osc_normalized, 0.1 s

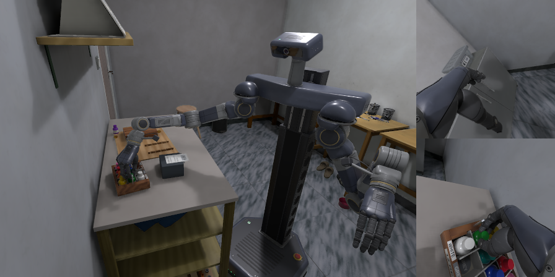R 626 -404 72, 2 -1 -100, 91 42 1, 12, tips 14 33 124, 24 58 125, 6 61 125, -10 43 56, -22 42 51. L 341 419 172, 20 4 -98, -96 -17 -20, 96, tips 15 12 123, 21 -106 124, 4 -106 125, -13 -107 122, -28 -104 102. Base. Camera 975 439 680, -63 -64 -44, -72 69 3

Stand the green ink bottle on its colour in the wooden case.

[0.000, 0.000, 0.000, 0.000, 0.000, 0.000, 0.72, 0.000, -0.020, 0.000, 0.000, 0.014, 0.000, 0.000, 0.014, 0.000, 0.000, 0.000, 0.000, 0.000, 0.000, 0.000, 0.000, 0.000, 0.000, 0.000, 0.000, 0.000, -1.00, 0.000, 0.000, 0.000, 0.000, 0.000, 0.000, 0.000, 0.000, 0.000, 0.000, 0.000, 0.000, 0.000, 0.000, 0.000, 0.000, 0.000, 0.000]
